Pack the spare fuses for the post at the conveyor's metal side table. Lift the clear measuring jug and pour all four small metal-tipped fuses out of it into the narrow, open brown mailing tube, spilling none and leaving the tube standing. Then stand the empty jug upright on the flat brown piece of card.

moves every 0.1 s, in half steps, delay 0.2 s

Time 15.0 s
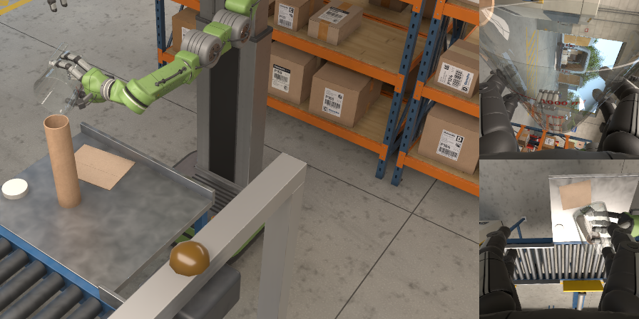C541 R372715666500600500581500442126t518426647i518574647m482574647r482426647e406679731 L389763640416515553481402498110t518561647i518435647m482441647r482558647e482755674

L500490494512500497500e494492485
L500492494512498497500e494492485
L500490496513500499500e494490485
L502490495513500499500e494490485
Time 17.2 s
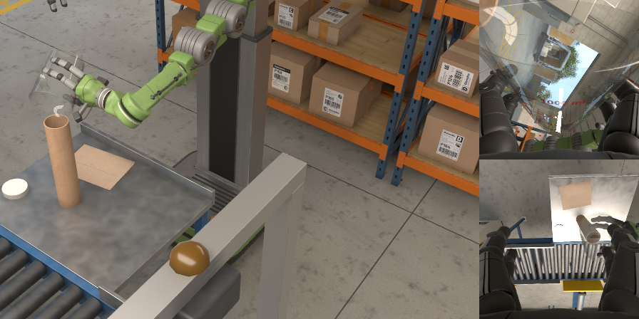C541 R372715666500600500581500442126t518426647i518574647m482574647r482426647e406680731 L388758632417502555475410465109t518561647i518435647m482441647r482558647e478748665

hold
hold
hold
L508480516494500502500
L513466527486500503500
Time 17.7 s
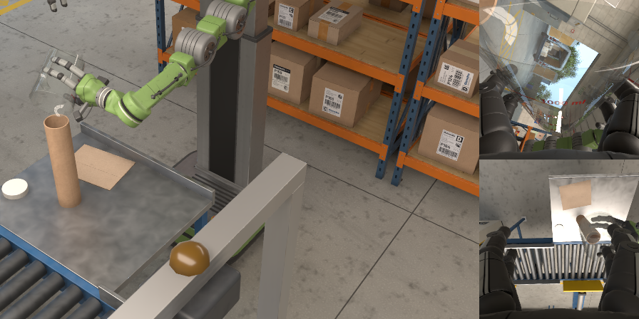C541 R372715666500600500581500442126t518426647i518574647m482574647r482426647e406680731 L388758632417502555475410465109t518561647i518435647m482441647r482558647e478749665

L516472537474498504500
L518484536464498508500
L519498533456496509500
L517512532454494507500
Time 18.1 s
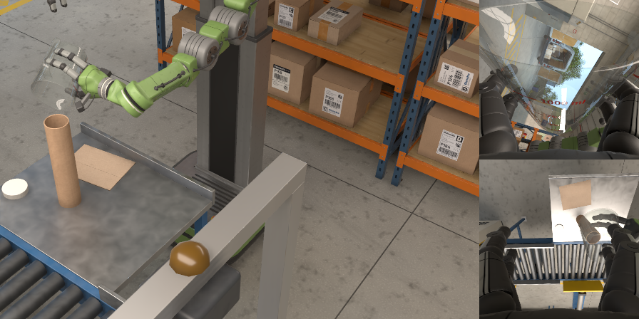C541 R372715666500600501581500442126t518426647i518574647m482574647r482426647e406679731 L390753637416508554478405478109t518561647i518435647m482441647r482558647e482758672

L515526533454490507500
L515532533455488507500
L514540531457484504500
L511544532456482502500
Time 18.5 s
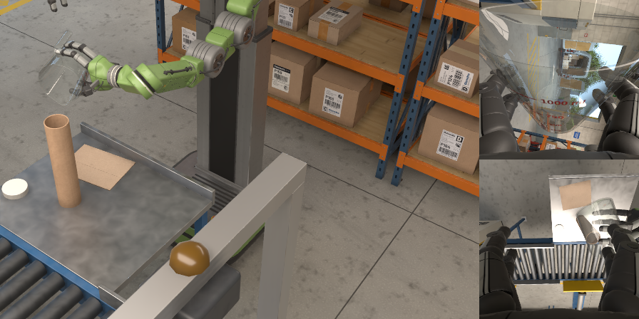C541 R372715667500600501581500442126t518426647i518574647m482574647r482426647e406680731 L394758643412520543483402511109t518561647i518435647m482441647r482558647e487771681

L509550533455480500500
L506554532457480500500
L505560530458480497500
L505564528457480495500
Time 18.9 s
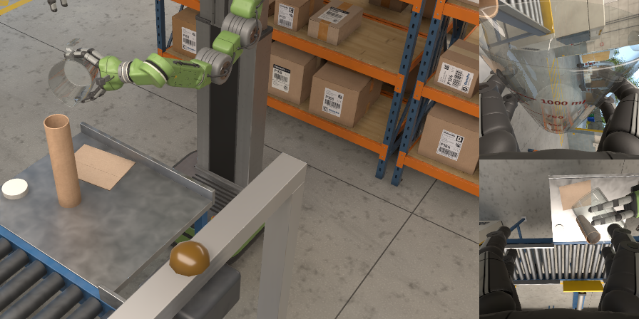C541 R372715667500600501581500442126t518426647i518574647m482574647r482426647e406680731 L396768649407530522481410540109t518561647i518435647m482441647r482558647e492785696

L504566526457480495500
L501568525457480493500
L501568523458480491500
L502568521457480489500
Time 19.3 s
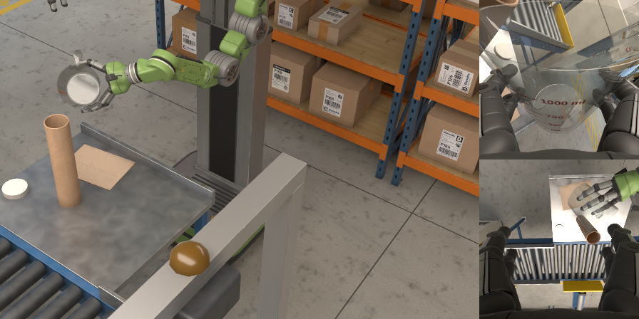C541 R372715667500600500581500442126t518426647i518574647m482574647r482426647e406680731 L396783654407536497470428563109t518561647i518435647m482441647r482558647e499796712

L500570517458478486500
L500570515460478486500
L501568513459480484500
L502570510459480482500
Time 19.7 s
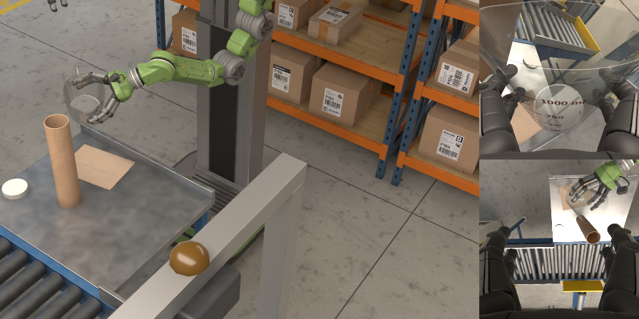C541 R372715667500600500581500442126t518426647i518574647m482574647r482426647e406680731 L396798657413539471454454576109t518561647i518435647m482441647r482558647e505803724

L503572507460478481500
L504574505463478482500t500478502r500468499
L507582502470482484500
L508586499478486487500
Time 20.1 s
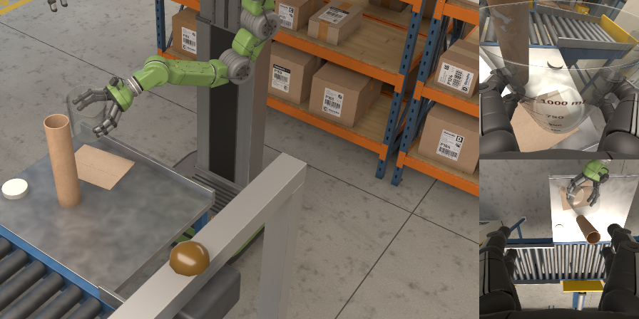C541 R372715667500600500581500442126t518426647i518574647m482574647r482426647e406680731 L397814658424537446438485577109t518561647i518435647m482441647r482558647e510806731

L507580497489490494500
L509568494
L507554495
L506542498
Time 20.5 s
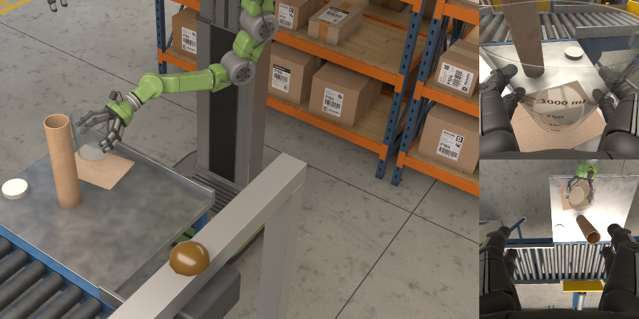C541 R372715667500600500581500442126t518426647i518574647m482574647r482426647e406680731 L398831657432534435431500572110t518561647i518435647m482441647r482558647e510809732

L504530500
L503520501
L501508502
hold
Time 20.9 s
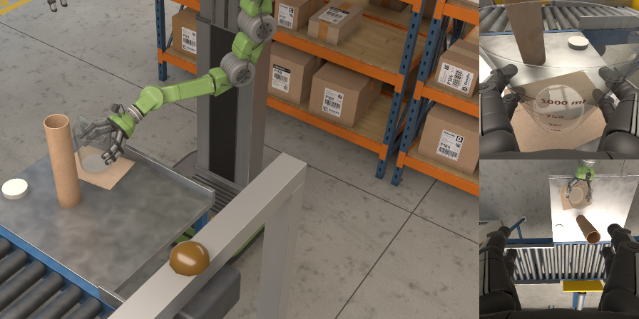C541 R372715667500600500581500442126t518426647i518574647m482574647r482426647e406680731 L399839656432535435431499572110t518561647i518435647m482441647r482558647e510810731

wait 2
L503500501500500500500t500489502i500518503m500518502r500484502
Lt500499500i500500501m500500501r500500501
Lt500501500i500499500m500499500r500501500
Lt500501500i500499500m500499500r500501500
Lt500502500i500499500m500499500r500501500
Lt500502500i500498500m500498500r500502500
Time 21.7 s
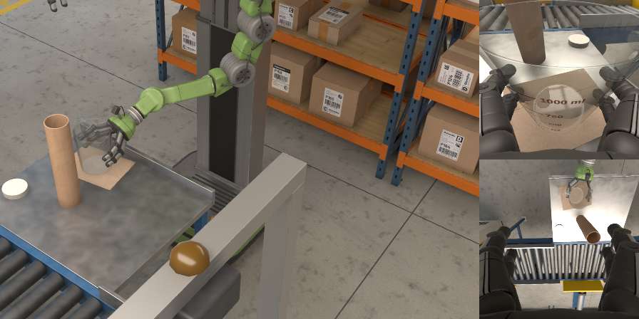C541 R372715667500600500581500442126t518426647i518574647m482574647r482426647e406680731 L399841656432535435431500572116t518564647i518432647m482438647r482561647e510810731

Lt500509500i500495500m500491500r500510500
Lt500509500i500495500m500489500r500512500
hold
hold
hold
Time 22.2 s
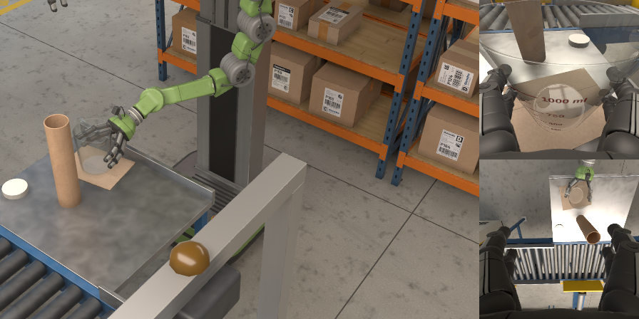C541 R372715667500600500581500442126t518426647i518574647m482574647r482426647e406680731 L399841656432535435431500572126t518574647i518427647m482426647r482574647e510810731

hold
L509498507
L527494515i500499500
L548490524
L563486534
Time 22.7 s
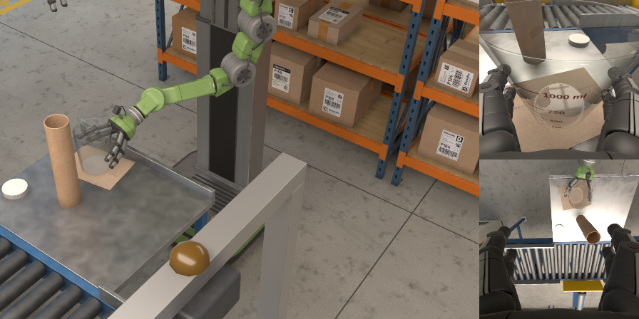C541 R372715667500600500581500442126t518426647i518574647m482574647r482426647e406680731 L401840657432535435431500572126t518574647i518426647m482426647r482574647e513810733

L568478538
L568468536
L561456530
L551444525
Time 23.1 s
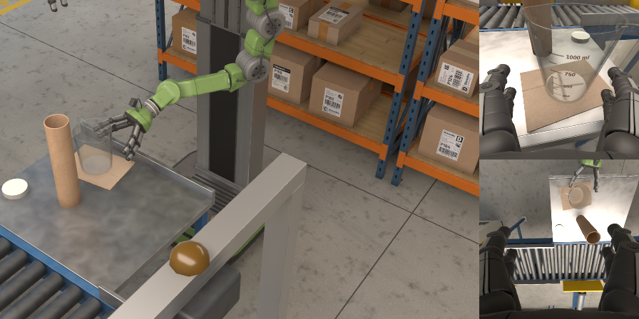C541 R372715667500600500581500442126t518426647i518574647m482574647r482426647e406680731 L416836665432535435431500572126t518574647i518425647m482426647r482574647e527809740

L536440520
L522444513
L511460506
L503482503
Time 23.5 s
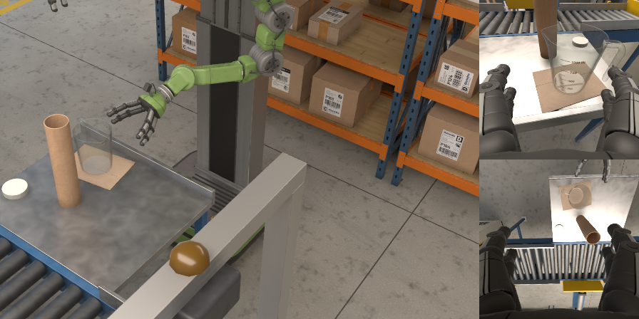C541 R372715667500600500581500442126t518426647i518574647m482574647r482426647e406680731 L424824669432535435431500572126t518574647i518425647m482426647r482574647e535806744

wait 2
L501498502
hold
L499498498
hold
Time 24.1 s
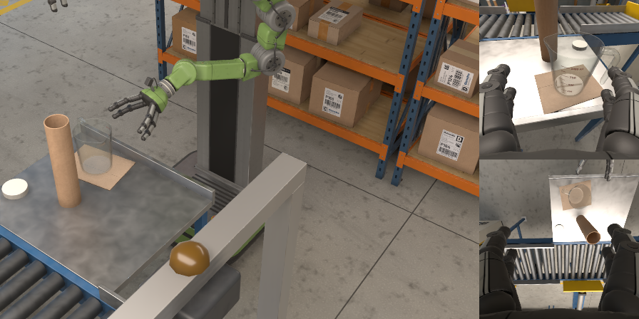C541 R372715667500600500581500442126t518426647i518574647m482574647r482426647e406680731 L424822669432535435431500572126t518574647i518425647m482426647r482574647e536805744

L499498498
hold
hold
hold
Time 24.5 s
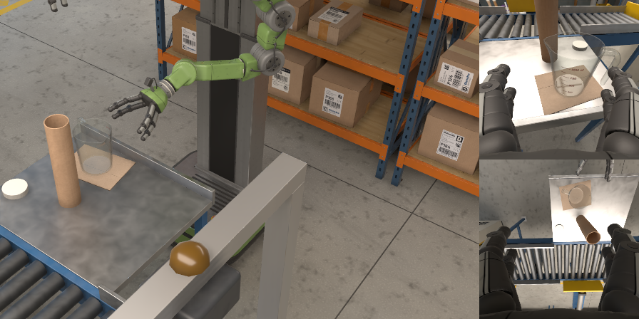C541 R372715667500600500581500442126t518426647i518574647m482574647r482426647e406680731 L424822668432535435431500572126t518574647i518425647m482426647r482574647e535806744

hold
hold
hold
hold
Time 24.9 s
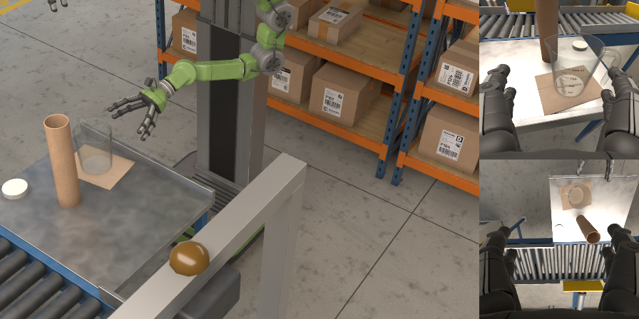C541 R372715667500600500581500442126t518426647i518574647m482574647r482426647e406680731 L424822668432535435431500572126t518574647i518425647m482426647r482574647e535806744

hold
hold
hold
hold
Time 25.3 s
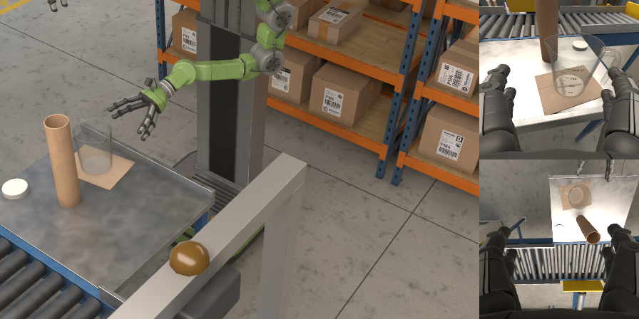C541 R372715667500600500581500442126t518426647i518574647m482574647r482426647e406680731 L424822668432535435431500572126t518574647i518425647m482426647r482574647e535806744

done
